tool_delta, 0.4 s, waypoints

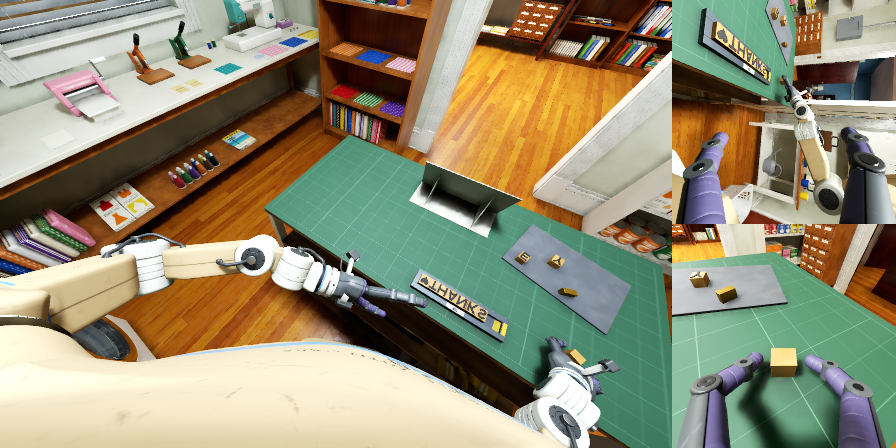R 600 655 46, 77 55 33, 40 0 -92, 48, tips 0 -32 146, 0 32 147. L 129 491 125, 91 34 -24, 33 -94 -9, 126, tips 0 75 146, 0 -74 147. Base. Head 10 55. Camera 1543, 0 82 57, 100 0 0

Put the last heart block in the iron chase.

R502498501500472500501i500501500 L500500500i500500500 B500500500 E500500
